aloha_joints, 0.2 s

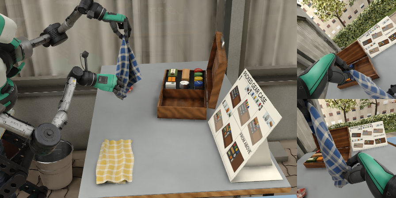R joints 61 7 -64 102 2 -75 111, 546 167 1002, 38 67 -64, 91 -38 14, 1, tips 15 37 124, 24 53 126, 6 54 125, -10 40 65, -22 39 59. L joints 97 54 -54 104 57 -84 42, 591 229 1200, 33 0 -94, -94 -1 -33, 0, tips 14 -39 125, 25 -49 125, 6 -48 125, -10 -43 56, -22 -42 51. Torso joints 235. Base. Camera 621 -1340 1702, 4 89 -46, 100 -6 -3
[1.685, 0.937, -0.951, 1.820, 0.989, -1.463, 0.740, 0.00, 0.014, -0.039, 0.125, 0.025, -0.049, 0.125, 0.006, -0.048, 0.125, -0.010, -0.043, 0.056, -0.022, -0.042, 0.051, 1.066, 0.123, -1.123, 1.778, 0.032, -1.312, 1.938, 0.01, 0.015, 0.037, 0.124, 0.024, 0.053, 0.126, 0.006, 0.054, 0.125, -0.010, 0.040, 0.065, -0.022, 0.039, 0.059, 0.235, 0.000, 0.000, 0.000]

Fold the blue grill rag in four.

[1.685, 0.937, -0.951, 1.819, 0.990, -1.464, 0.739, 0.01, 0.017, -0.056, 0.119, 0.022, -0.040, 0.122, 0.005, -0.042, 0.122, -0.010, -0.044, 0.056, -0.021, -0.042, 0.051, 1.055, 0.129, -1.128, 1.780, 0.024, -1.304, 1.942, 0.01, 0.015, 0.038, 0.124, 0.024, 0.053, 0.125, 0.006, 0.054, 0.125, -0.010, 0.040, 0.064, -0.022, 0.039, 0.059, 0.235, 0.000, 0.000, 0.000]
